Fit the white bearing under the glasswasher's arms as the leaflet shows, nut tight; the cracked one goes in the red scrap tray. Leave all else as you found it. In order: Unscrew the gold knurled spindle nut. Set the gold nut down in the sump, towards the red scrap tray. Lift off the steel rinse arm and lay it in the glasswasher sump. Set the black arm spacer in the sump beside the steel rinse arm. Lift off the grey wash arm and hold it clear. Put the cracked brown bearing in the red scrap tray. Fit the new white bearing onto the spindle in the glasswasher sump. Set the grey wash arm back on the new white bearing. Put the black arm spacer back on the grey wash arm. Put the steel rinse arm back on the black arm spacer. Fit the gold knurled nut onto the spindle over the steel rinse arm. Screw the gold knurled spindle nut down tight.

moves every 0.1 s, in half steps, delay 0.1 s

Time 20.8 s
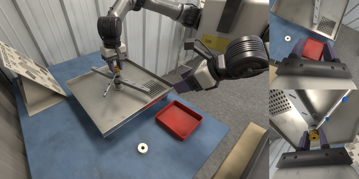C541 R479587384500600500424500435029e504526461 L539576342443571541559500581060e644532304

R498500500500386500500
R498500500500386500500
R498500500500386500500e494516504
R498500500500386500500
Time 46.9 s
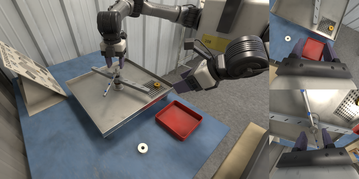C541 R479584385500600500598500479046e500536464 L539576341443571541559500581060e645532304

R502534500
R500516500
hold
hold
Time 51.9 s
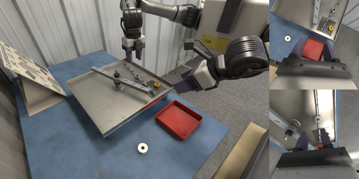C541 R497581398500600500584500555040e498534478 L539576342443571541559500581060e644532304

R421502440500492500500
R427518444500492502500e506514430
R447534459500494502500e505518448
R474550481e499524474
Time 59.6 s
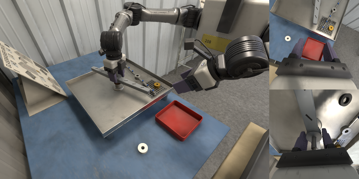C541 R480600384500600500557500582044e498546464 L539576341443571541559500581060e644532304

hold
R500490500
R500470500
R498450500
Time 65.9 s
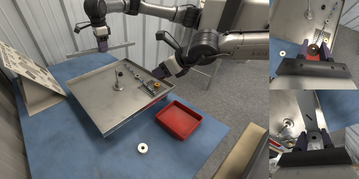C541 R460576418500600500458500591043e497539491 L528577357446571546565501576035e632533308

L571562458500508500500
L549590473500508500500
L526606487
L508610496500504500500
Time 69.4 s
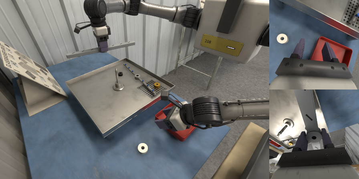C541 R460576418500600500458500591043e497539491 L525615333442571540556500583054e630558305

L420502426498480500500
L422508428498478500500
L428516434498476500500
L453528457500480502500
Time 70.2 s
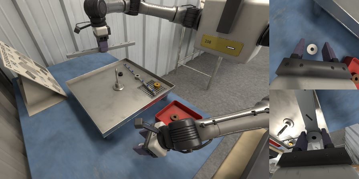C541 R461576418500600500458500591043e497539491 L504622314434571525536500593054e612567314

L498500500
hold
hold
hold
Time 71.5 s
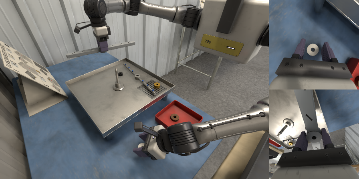C541 R460576418500600500458500591043e497539491 L504628314434571525536500593050e611570316

hold
hold
L500500498500500500473
hold
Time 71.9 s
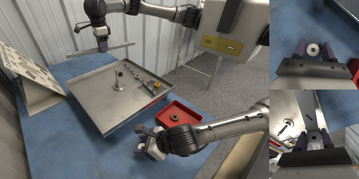C541 R460576418500600500458500591043e497539491 L504628314434571525536500593050e611571316

hold
hold
hold
hold
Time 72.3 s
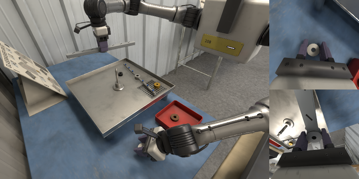C541 R460576418500600500458500591043e497539491 L504628313434571525536500593036e611571316

L500496500
L500482500
L500462500
L500432500500502500500
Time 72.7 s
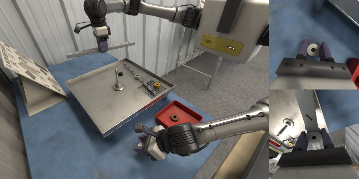C541 R460576418500600500458500591043e497539491 L504625314434571525536500593036e611568315

L498408500500504500500
L498394500502506500500
Re500500500 L500392502502506500500e506438494
L500392502500508500500
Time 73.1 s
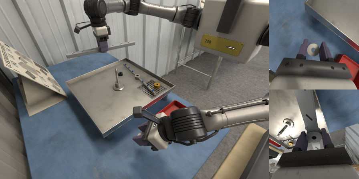C541 R460576418500600500458500591043e497539491 L504604314435571528539500592036e613557313

L498392506500508500500
L491398522500508500500
L483408544500508500500
L474434571500508500500e475456523
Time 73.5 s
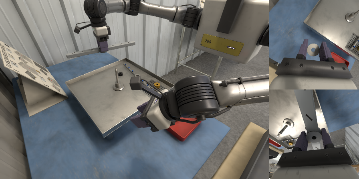C541 R461576418500600500458500591043e497539491 L502582318437571531544500590036e612546315

L466460589500508500500e469466529
L462482601500508500500e461478533
L462494603500506500500e459486535
L460500605500506500500e457488541
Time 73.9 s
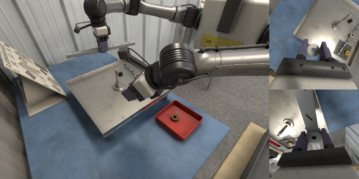C541 R460576418500600500458500591043e497539491 L496577336438571534549500587036e607541319

L460500603500506500500e453490545
L460500603500508500500e451492549
L462500603500508500500e453494551
L460500603500506502500e453496555
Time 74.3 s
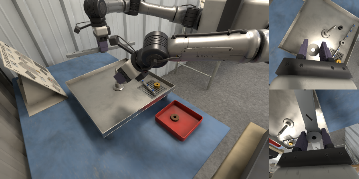C541 R460576418500600500458500591043e497539491 L486577360441571538553500585036e594538332

L460500601500506502500e453500559
L462502601500506500500e453502565
L464506595500506500500e455508565
L476514569500504500500e469510547
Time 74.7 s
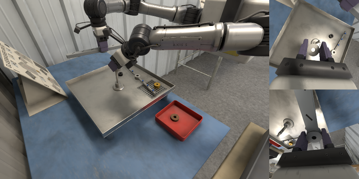C541 R460576418500600500458500591043e497539491 L478577381442571540557500582036e584539345

L487520538500504500500
L494516514
hold
hold
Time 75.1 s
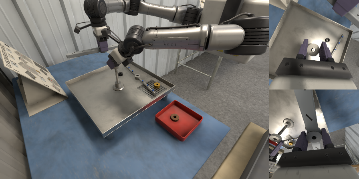C541 R460576418500600500458500591043e497539491 L476580387443571541559500581036e582541349

hold
hold
hold
L500498498
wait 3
L500512500
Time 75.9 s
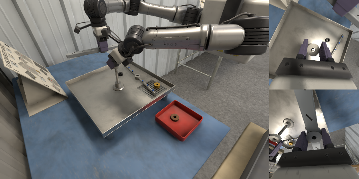C541 R460576418500600500458500591043e497539491 L476580386443571541559500581036e582541349

L500526500
L500528500
L500520500
L500520498
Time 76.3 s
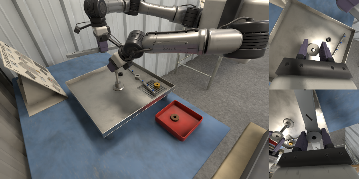C541 R460576418500600500458500591043e497539491 L476585387443571541559500581036e582544348

L500530498
L500542500
L500550500
L500552500
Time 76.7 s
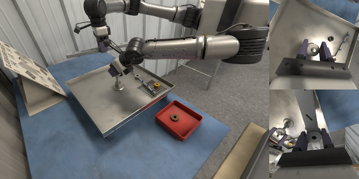C541 R460576418500600500458500591043e497539491 L476593386443571541559500581036e581549348

L500552500
L500540500
L500526500
hold
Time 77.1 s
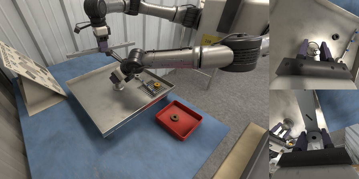C541 R460576418500600500458500591043e497539491 L476602386443571541559500581036e581554348

hold
L500500500
hold
L500500500500500500513
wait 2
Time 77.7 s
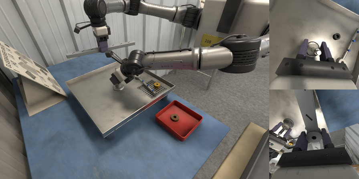C541 R460576418500600500458500591043e497539491 L476602386443571541559500581036e581554348

hold
hold
hold
L502496498500500500511
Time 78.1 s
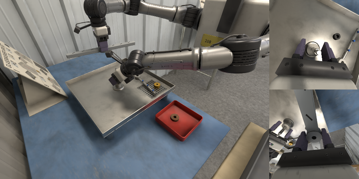C541 R460576418500600500458500591043e497539491 L476602386443571541559500581049e581554348

L514480488e514474482
R500498498 L531460475e527452461
R506498488500508500500 L549442461
R511500478500518500500 L563432453
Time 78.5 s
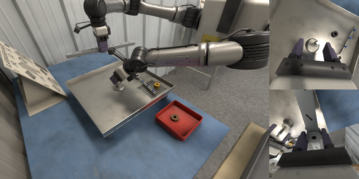C541 R461576418500600500460500592043e497539490 L482595382443571541558500581060e586546341

R517502468500526500500 L573436446
R523502461500532500500 L581446442
R525502459500536500500 L587462438e582458430
R523500457500538500500 L591474436e588466432
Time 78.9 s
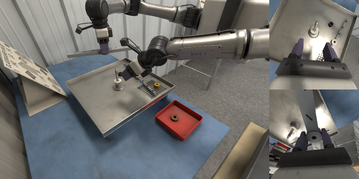C541 R465577410500600500481500598043e497538485 L499583370442571541558501581060e602534326

R523500457500538500500 L592482434e591478436
R523500457500536500500 L592484434e595486440
R523502457500536500500 L592486434e597494444
R523500457500536500500 L592486434e599498450
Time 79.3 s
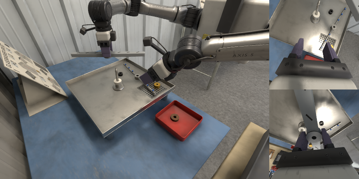C541 R470577401500600500509500600043e498537478 L518579356442571541558501581060e621531313

R523502457500536500500 L590484434e601502456
R523502459500536500500 L587486436e595506464
R525500457500536500500 L569488450
R523500457500536500500 L547494465
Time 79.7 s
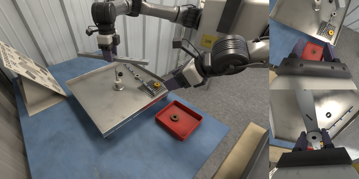C541 R475577392500600500535500594043e499536470 L536576344442571541558501581060e641531305

R521500460500536500500 L524498481
R519504466498532500500e507492474
R513514476498522500500
R506522488500510500500
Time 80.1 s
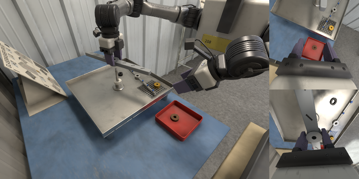C541 R479579385500600500555500583043e500535464 L539576341443571541559500581060e645532304

R502518496500504500500
hold
R500498500
hold
R500500500
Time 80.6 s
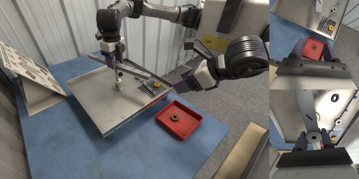C541 R480581384500600500557500582043e500537464 L539576341443571541559500581060e644532304

R500512500
R500524500
R500526500
R500522500
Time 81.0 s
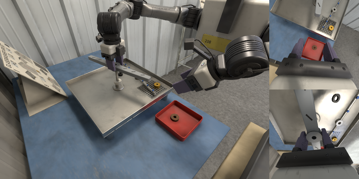C541 R480585384500600500557500582043e499539464 L539576341443571541559500581060e644532304

R498528500
R500540500
R500550500
R500552500
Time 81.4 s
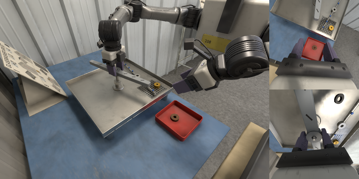C541 R480593384500600500557500582043e498543464 L539576341443571541559500581060e644532304

R500542500e498514498
R500530500
R500512500
R500504500
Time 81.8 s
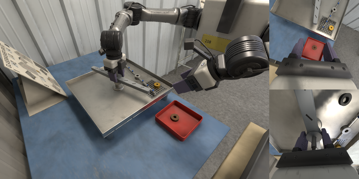C541 R480600384500600500557500582043e498545464 L539576341443571541559500581060e644532304

hold
hold
R500500500500500500512
hold
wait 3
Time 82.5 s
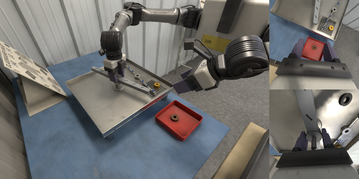C541 R480600384500600500557500582053e498545464 L539576341443571541559500581060e644532304

hold
R500492500
R500478500
R498462500
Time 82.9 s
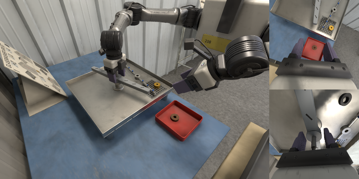C541 R480598384500600500557500582055e498545464 L539576341443571541559500581060e644532304

R498450500
R500444500
R502444500
R500444510500504500487e504468510
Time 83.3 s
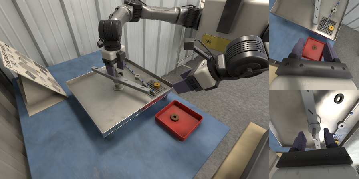C541 R480588384500600500557500582055e499541464 L539576341443571541559500581060e644532304

R501444532500510500500
R499454558500514500500
R500476582502516500500
R500504592502516500500
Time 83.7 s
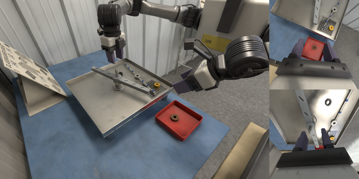C541 R480578393499600500563501578042e499535471 L539576341443571541559500581060e644532304

R502524592500516498500e496508592
R502550576500518498500
R501574550500518500500
R501590524500516500500
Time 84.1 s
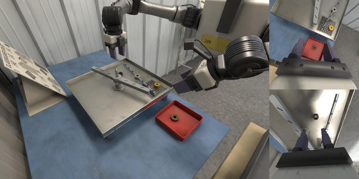C541 R480587411500600500573501568042e497539491 L539576342443571541559500581060e644532304

R500594508500514500500
R500582502502512500500e496528498
R500558500500508500500
R500534498500506500500
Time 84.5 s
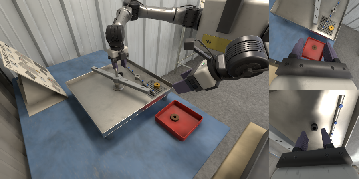C541 R480603412500600500579500562042e496545492 L539576341443571541559500581060e644532304

hold
R500502500
hold
hold
R500514500500500500496
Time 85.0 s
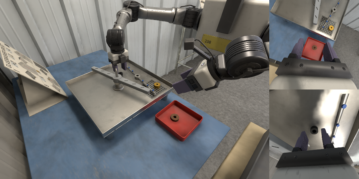C541 R480606412500600500580500560042e496547491 L539576341443571541559500581060e644532304

R500530500
R500536500
R500528500
R500518500
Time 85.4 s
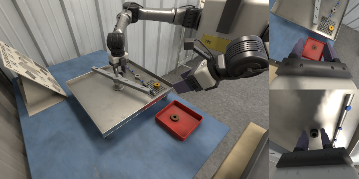C541 R480611412500600500580500560038e496550491 L539576341443571541559500581060e644532304

hold
R500500500
R500498500500500500473
hold
hold
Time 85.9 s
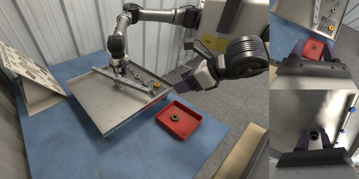C541 R480613412500600500580500560038e496550491 L539576341443571541559500581060e644532304

hold
hold
hold
R500498500
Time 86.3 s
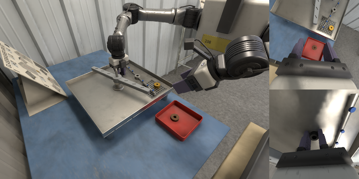C541 R480613412500600500580500560025e496550491 L539576341443571541559500581060e644532304

R500484500
R500462500
R500430500e504466506
R500404498e506454506
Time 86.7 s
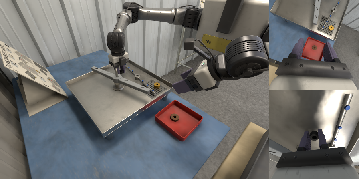C541 R480607412500600500580500560025e496549491 L539576341443571541559500581060e644532304

R500392492e506454494
R499394478e506458480
R499414448e505462448
R498440416e506468416
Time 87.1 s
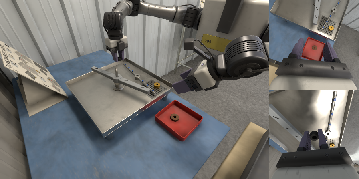C541 R480585409500600500580500560025e497539490 L539576342443571541559500581060e644532304

R500472396e508484396
R500496394e512494394
R498516420e510506420
R499524454
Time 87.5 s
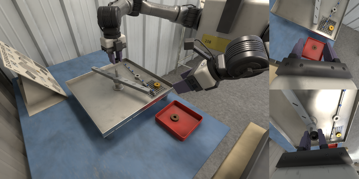C541 R480581387500600501580500560025e500535466 L539576341443571541559500581060e644532304

R500520482
hold
hold
hold
R498514500
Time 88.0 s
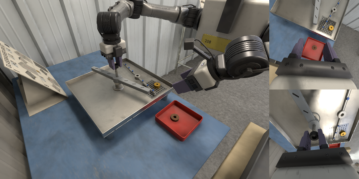C541 R479583384500600500580500560025e500537464 L539576341443571541559500581060e644532304

R498528500
R500528500
R500522500
R500528500
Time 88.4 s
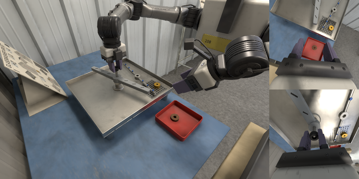C541 R479588384500600500580500560025e499539464 L539576341443571541559500581060e644532304

R500540500
R500538500
R500528500
R500514500
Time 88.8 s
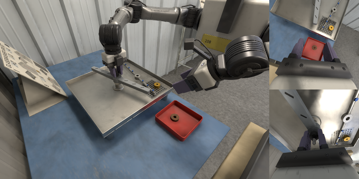C541 R479595384500600500580500560025e498543464 L539576341443571541559500581060e644532304

hold
hold
R500500500500500500512
hold
hold
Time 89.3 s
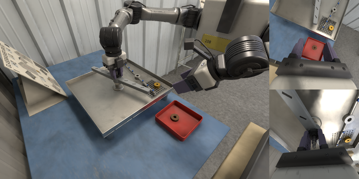C541 R479596384500600500580500560025e498544464 L539576341443571541559500581060e644532304

hold
hold
hold
R500490500
R500472500
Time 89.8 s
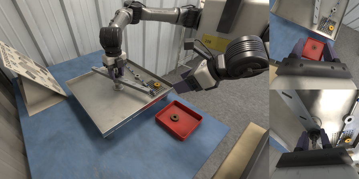C541 R479596384500600500580500560037e498543464 L539576341443571541559500581060e644532304

R500452500e504474498
R498440500e506468498
R508436508500500500511e506462510
R526440519500504500500
